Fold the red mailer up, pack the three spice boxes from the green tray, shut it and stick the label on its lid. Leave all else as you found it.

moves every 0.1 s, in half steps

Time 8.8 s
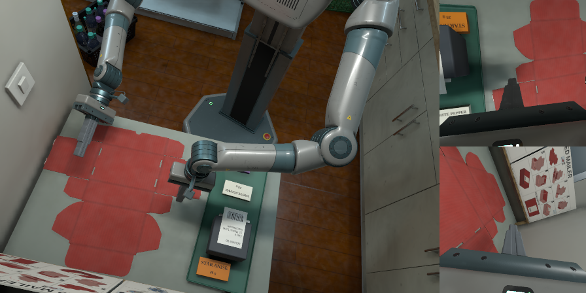C563 R424736346476530408446417487000e446705494 L504753323480597486403482514000e602675342

R451534459520534470500
R455534463520534470500
R456532466521534471500
R461530469521534471500
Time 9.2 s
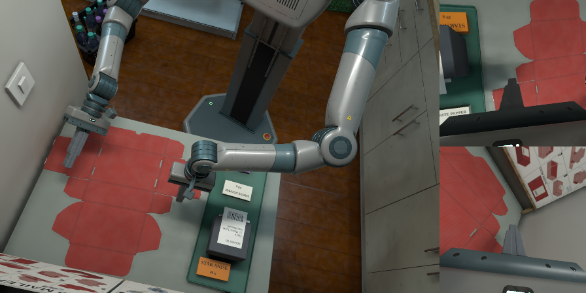C563 R416742339465545418430429491000e446704481 L504753323480597486403482514000e602675342

R463528473524532470500
R466528478526532472500
R471524482526532472500
R477522488526532474500
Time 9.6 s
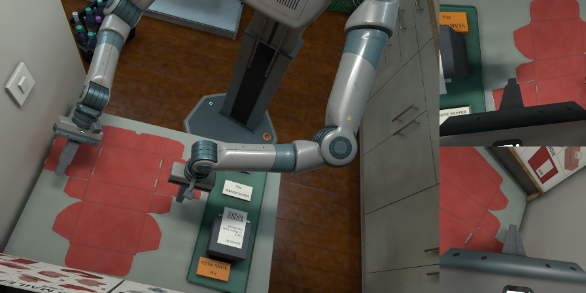C563 R410747335460562432418442496000e447701468 L504753323480597486403482514000e602675342

R480520493526532474500
R487516498527532473500
R490512503527532473500
R496508509529532474500
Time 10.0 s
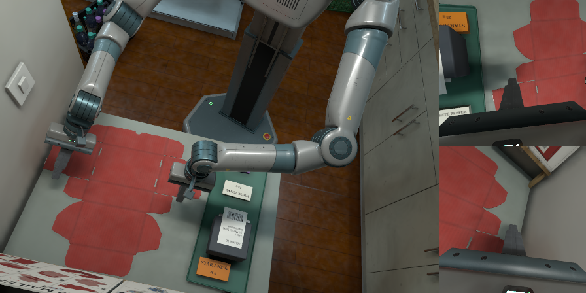C563 R407750335460577450410456504000e449696454 L504753323480597486403482514000e602675342

R498506516529532477500
R501502518528532478500
R504500515519524484500
hold
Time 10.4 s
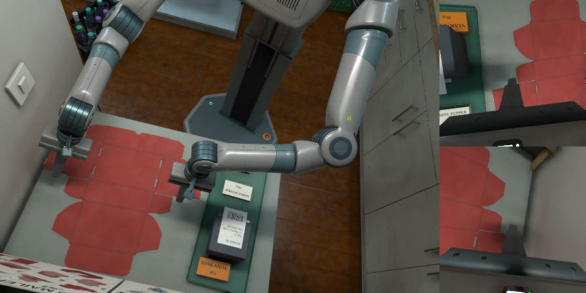C563 R407751337463587468407465513000e452691443 L504753323480597486403482514000e602675342

R503498507504504498500
hold
hold
hold
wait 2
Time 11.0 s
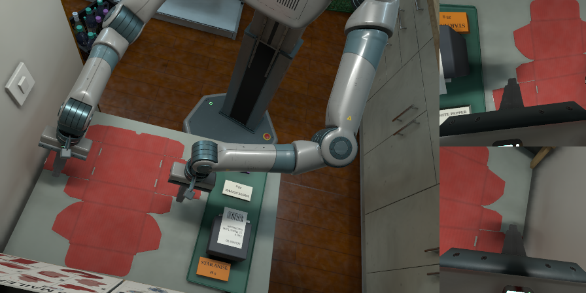C563 R407752337463588469407466514000e452690442 L504753323480597486403482514000e602675342

L503496502
R502494504
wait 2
R502498501
hold
